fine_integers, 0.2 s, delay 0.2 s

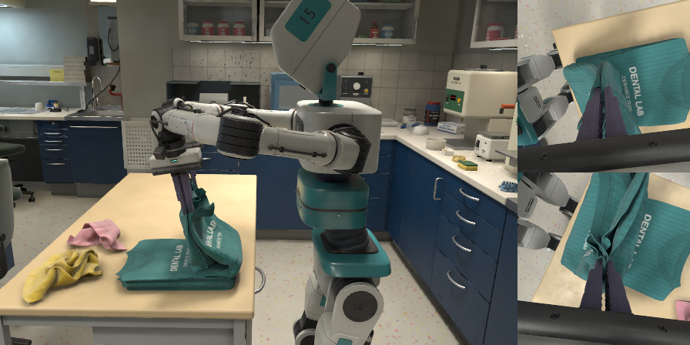R 472 -62 1034, -24 23 -94, 94 31 -16, 6. L 457 142 1034, -17 -9 -98, 98 -5 -17, 5. Base. Camera 286 1250 1442, -2 -96 -26, -100 1 2
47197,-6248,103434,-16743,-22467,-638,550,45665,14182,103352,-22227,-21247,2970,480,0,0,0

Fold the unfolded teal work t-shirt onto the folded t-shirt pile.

44469,-6220,103356,-16728,-22413,-596,0,42972,14170,103418,-22209,-21190,3031,0,2676,1,2
